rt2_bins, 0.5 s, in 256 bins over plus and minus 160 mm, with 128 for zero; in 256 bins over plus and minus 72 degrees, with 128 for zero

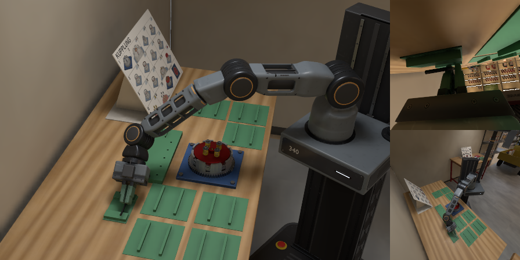R 647 -308 32, 66 39 -65, -50 87 1, 5. Base. Camera 1421 600 1088, -63 -54 -56, -67 74 4

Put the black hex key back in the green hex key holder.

0 128 128 121 128 127 128 254 128 128 128
